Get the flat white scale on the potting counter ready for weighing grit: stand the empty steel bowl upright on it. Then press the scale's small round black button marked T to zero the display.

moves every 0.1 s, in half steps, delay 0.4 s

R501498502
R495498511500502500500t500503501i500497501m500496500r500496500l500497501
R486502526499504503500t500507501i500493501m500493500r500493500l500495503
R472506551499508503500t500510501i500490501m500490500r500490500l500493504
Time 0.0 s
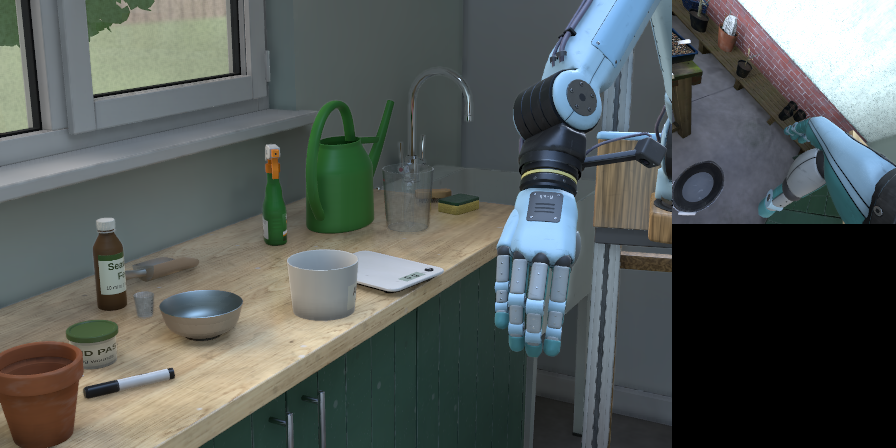C515 R553590483500600500467500406096t515488623i521606624m504606625r487607622l472604602e612493576

R457512575499514506500t500511500i500489500m500489500r500490500l500494503
R444514594497520507500t500511500i500490500m500489500r500489500l501494503
R437516606498524508500t500511500i500490500m500489500r500489500l501494503
R433518611498528511500t500511500i500490500m500489500r500489500l500493503
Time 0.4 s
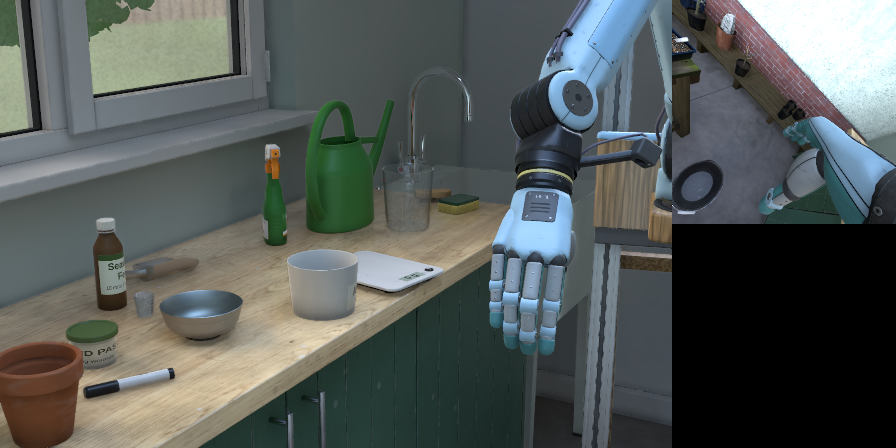C515 R552590485499600500466500406093t515493624i521600626m504601625r488601622l472601604e612493576

R435518610498530511500t500511500i500489500m500489500r500489500l500491502
R434518613499532513500t500511500i500489500m500489500r500489500l500490501
R434518613499534513500t500510500i500489500m500489500r500489500l500490500
R434518613497536514500t500508500i500495500m500495500r500495500l500490499
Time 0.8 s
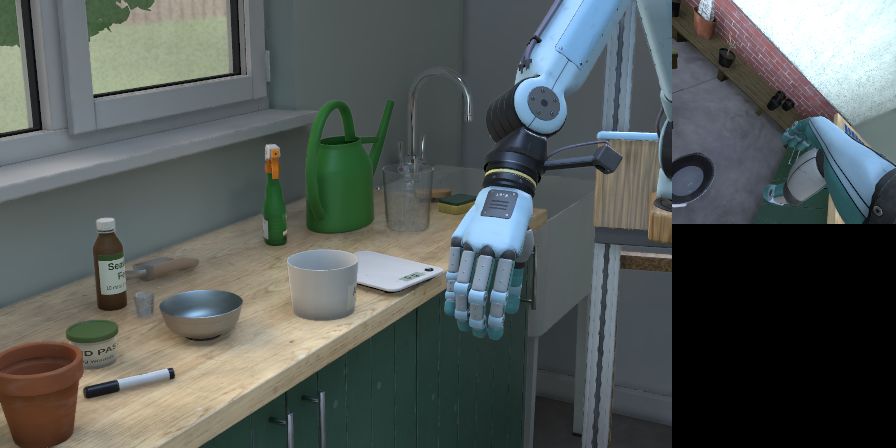C515 R541593501495600499455497411066t515506624i521587626m504588625r488588622l473593608e608489584

R433520611497538514500t500502500i500496500m500496500r500496500l500497500
R433518611497540514500t500502500m500498500l500497500
R435518610497540514500t500502500i500496500l500498500
R436518609499542516500t501511498i500493499m500496499e472506534
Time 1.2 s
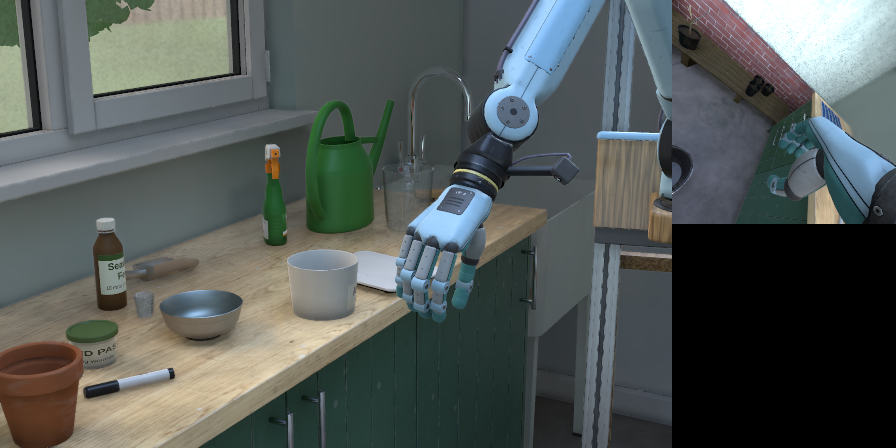C515 R529597520488599500439492421040t515519624i521574626m504574625r488574622l473580610e604486593

R435518610497542517500t500501500i500499500m500499500l500499500e469508529
R435518607499542516500i500502500l500499500e469512521
R436520609499540516500m500502500e470514516
R435520607497540514500m500501500
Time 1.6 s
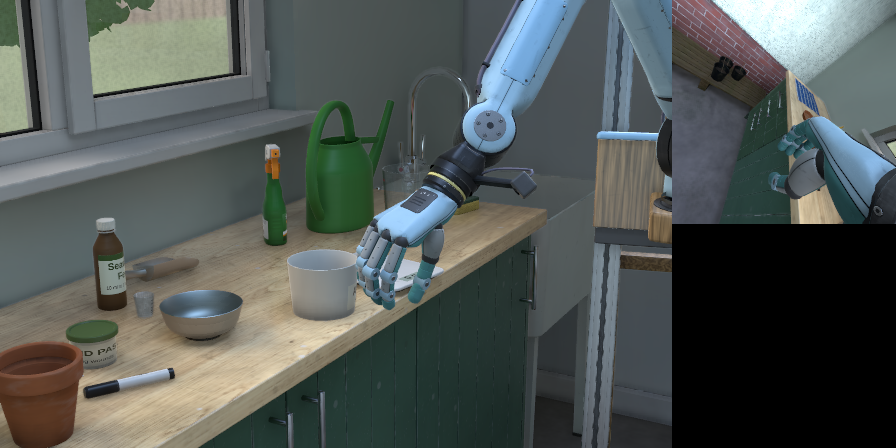C515 R517600540480598501423485438034t515522624i521570626m504571625r488572622l473575609e599486601

R434520608496540515500
R434518608496540515500
R433518611499540516500
R432518610500538514500
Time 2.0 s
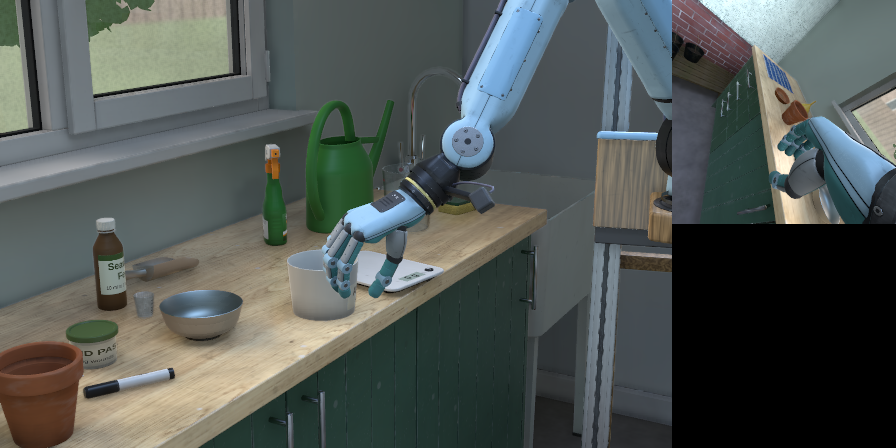C515 R504604558472596506411477460033t515523624i521571625m504571625r488572622l472574609e594488605

R432520610499536513500
R434522608499534513500e452536518
R434522608496532512500
R434524608498528511500
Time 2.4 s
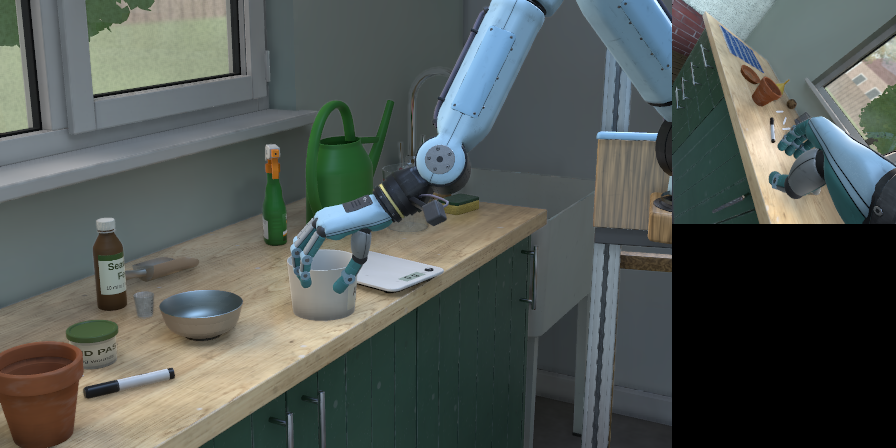C515 R492607578466593512407468483033t515523624i521571625m504571625r488572622l472574609e588492607

R431526608498526511500
R435532603500522510500
R436536597500518507500
R447538578
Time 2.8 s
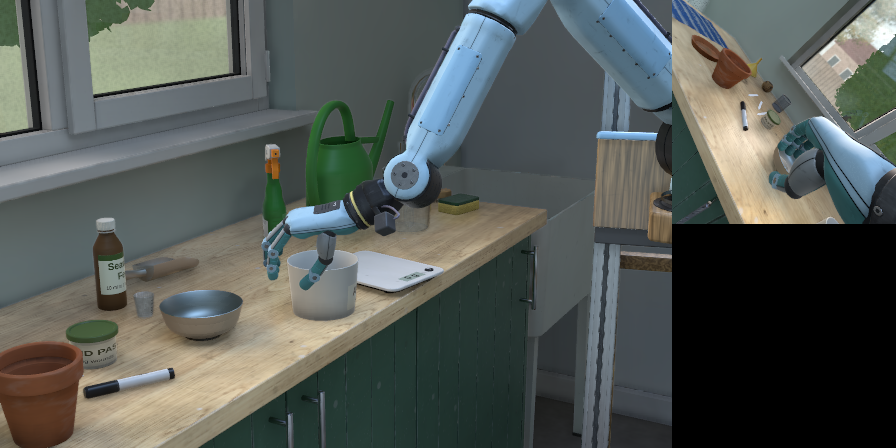C515 R479611597462591518408461502033t515523624i521571625m504571625r488572622l472574609e580498610

R461536553
R479528529
hold
hold
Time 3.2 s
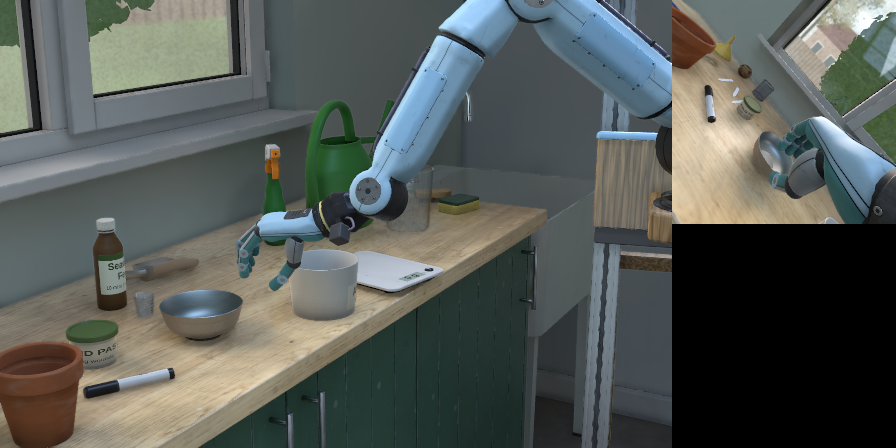C515 R467618615461589522411457514033t515523624i521571625m504571625r488572622l472574609e571506614

hold
hold
hold
hold
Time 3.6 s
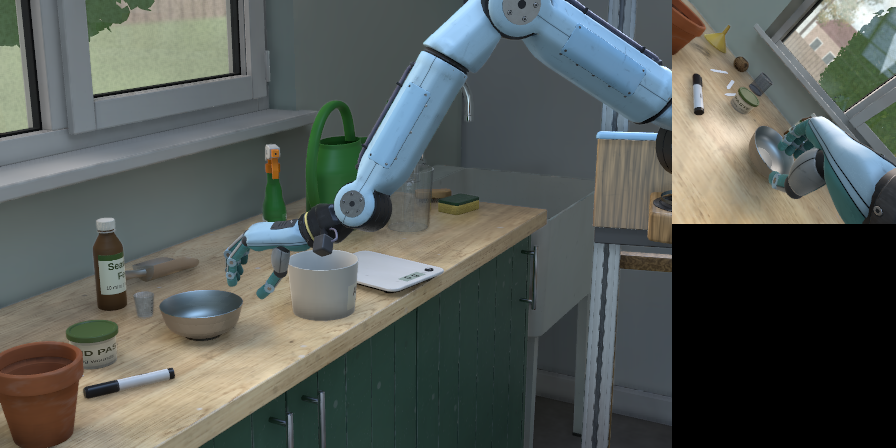C515 R463622620460589523411457515033t515523624i521571625m504571625r488572622l472574609e566512616

R503496501
R503494501
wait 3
R495514503498502501500
R486532505t500502500i500498500m500499500r500498500l500498500
R477554506t500505500i500495500m500495500r500495500l500495500e466552507
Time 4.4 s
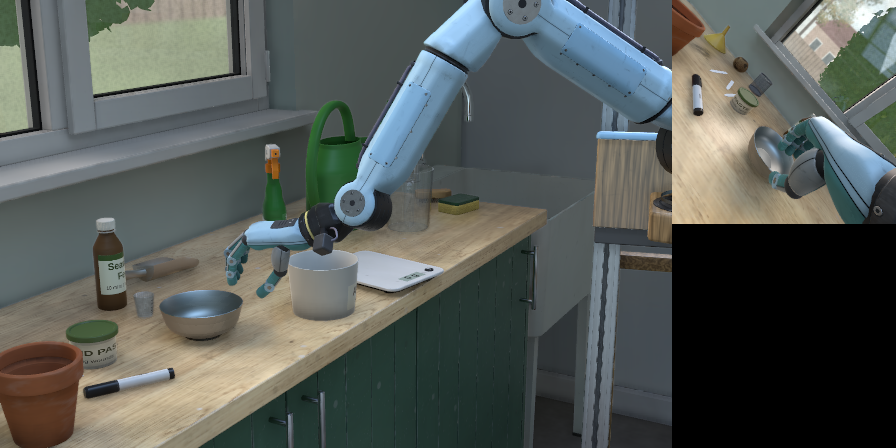C515 R463622620460589523411457515033t515523624i521571625m504571625r488572622l472574609e566512617

R473564506i500495500r500495500e461562507
R478562507t500505500i500495500m500495500r500495500l500495500e466558507
R485550503t500504500i500495500m500495500r500495500l500495500e474548501
R494528502t500504500i500495500m500495500r500495500l500495500e486528500
Rt500504500i500501500m500495500r500495500l500495500e494512502
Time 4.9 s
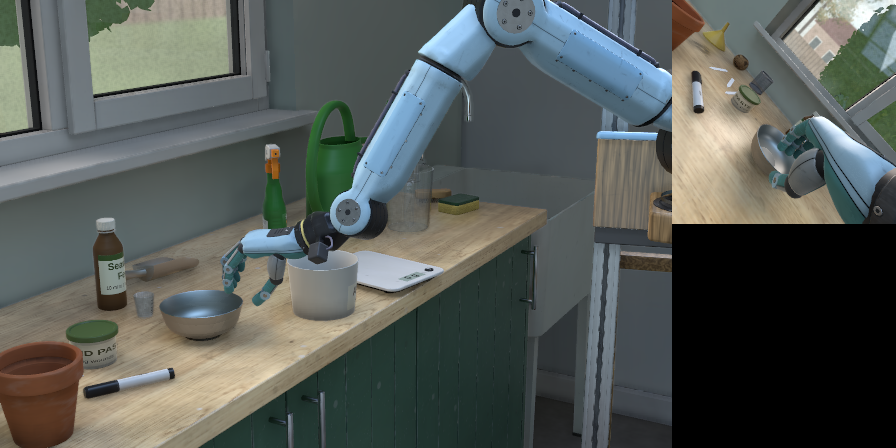C515 R461627620460589522411457516030t515524624i521569625m504570625r488570622l472572609e563516617

Rt500504500i500502500m500495500r500495500l500495500
Rt500504500m500495500r500495500l500495500
Rt500504500m500495500r500495500l500495500
Rt500504500m500495500r500495500l500494500
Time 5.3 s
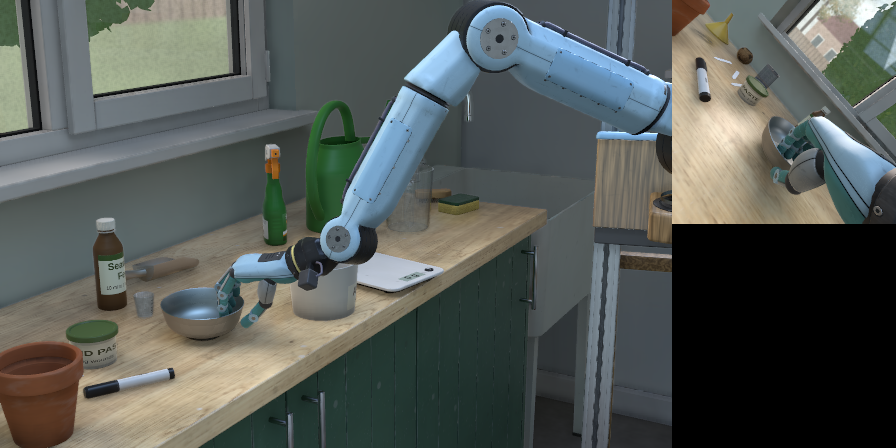C515 R457637621460589522411457516018t515530624i521563626m504563625r488564622l472565609e558525617

Rt500504500m500495500r500495500l500494500
Rt500504500m500499500r500495500
Rt500504500m500501500l501497500
Rt499505500
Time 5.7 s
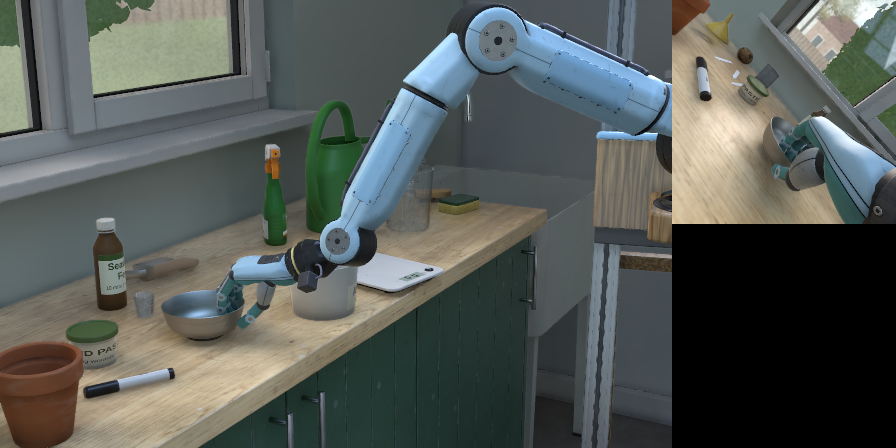C515 R457637621460589522411456516012t515534624i521565626m504557625r488558622l472559609e558525617

Rt500505498i500496499m500498499r500502500l500502500
R503494501t501516493i500490497m500494498
R503484501t503527486i499484495m500490496
R503468501t504529484i499484494m501490495r500498499l500501500
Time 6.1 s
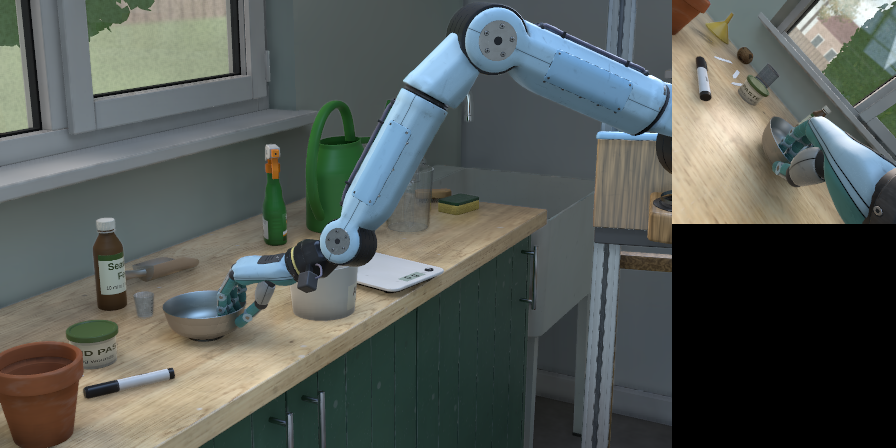C515 R457637621460589522411456516006t516539625i521565626m504555626r488552622l472554609e558525617

R506442505t503527486m501489494r501495498
R511420512t502525487i500484494m501488494
R518404519
R523404523t500524487r500497499e545428516
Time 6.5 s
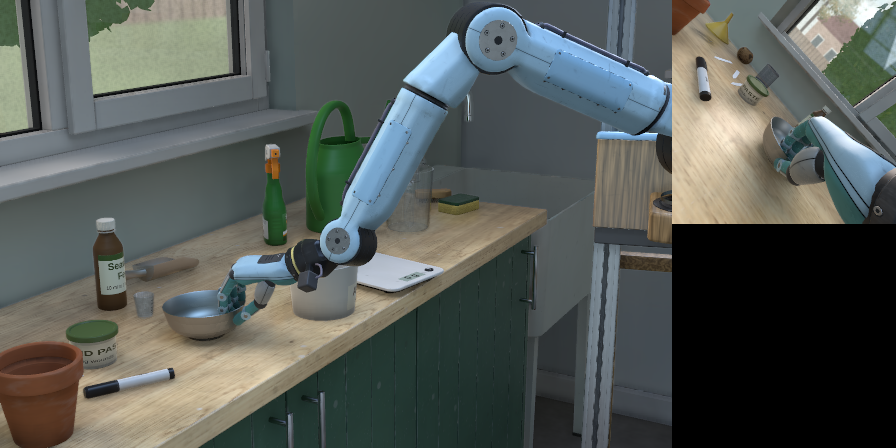C515 R457636621460589522411456516000t516544623i521562625m504555626r488554622l472555609e558525617

R522418521e538440517
R517440518
R510466510t499523488r500499499
R506482505
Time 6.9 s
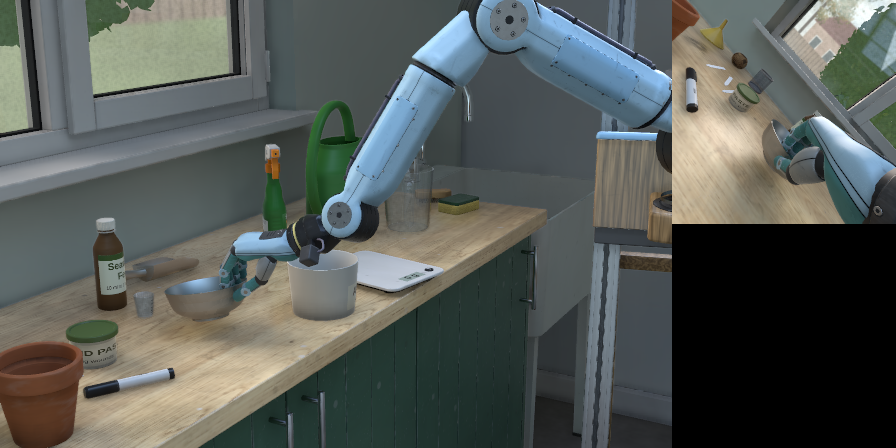C515 R458625622460589522411456516000t518546622i520562625m503554625r488552621l472555609e563516618

hold
Rt498523488m502488494r500497499
hold
R504496502500502500500
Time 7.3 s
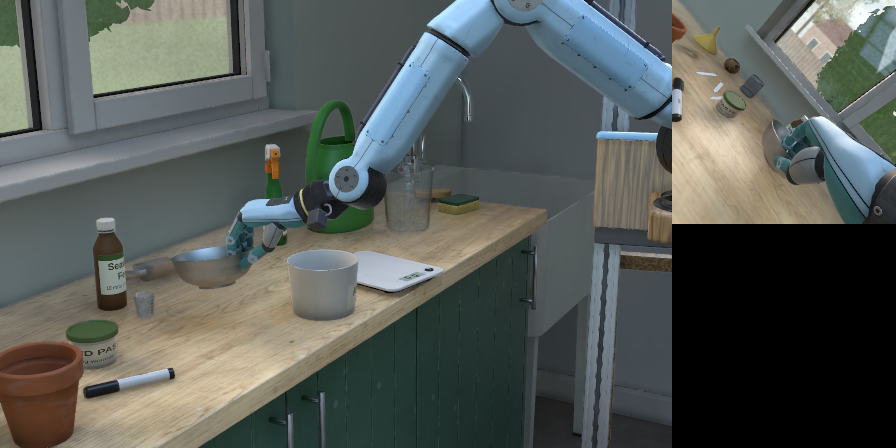C515 R461614625460589522411456516000t518546622i520562625m503554625r488552622l472556609e569507621

R513490515501504502500
R528484530501508502500t497523488m502488493r501499499
R550480555504518502500
R568478575504526502500
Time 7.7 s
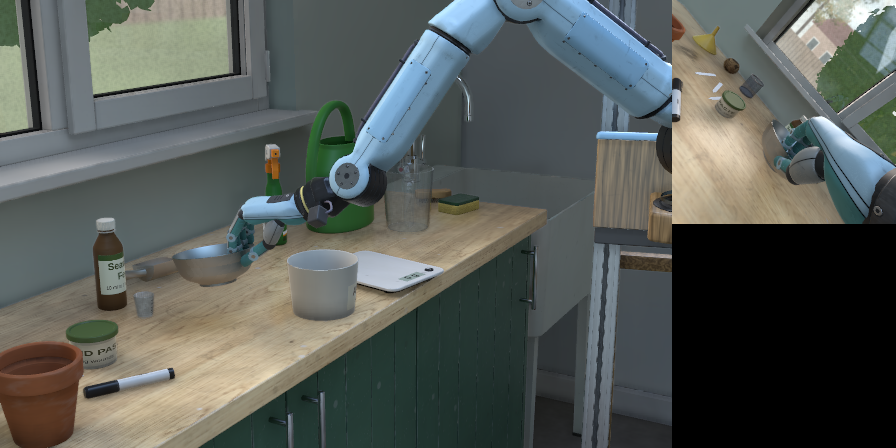C515 R461613626460589522411457516000t518546622i520562625m503554626r487552621l472556609e569506621

R581480590506536501500t496522488r500496498e528468502
R584484598506540501500
R582490594506544501500
R579494591507546503500
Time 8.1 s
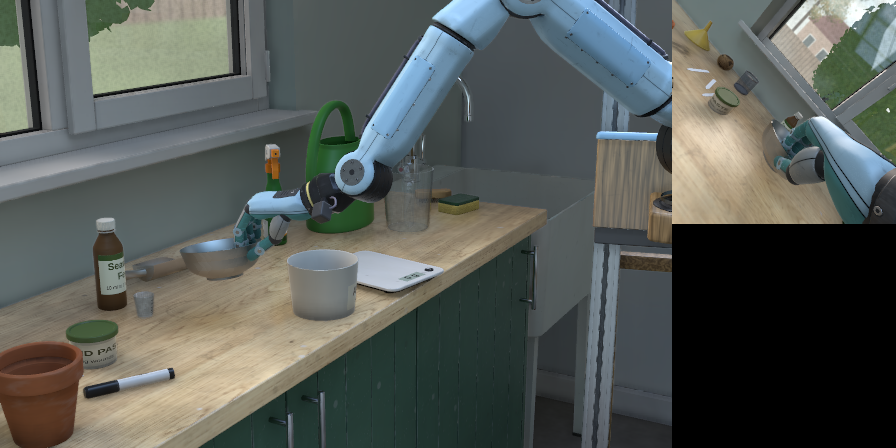C515 R465611630461589525412456520000t518546622i520562625m504554626r488552621l472556609e571504621

R579496587507546503500
R577496583508546502500t495522489r501498499
R576498586508546502500
R574498587508546502500e496502508
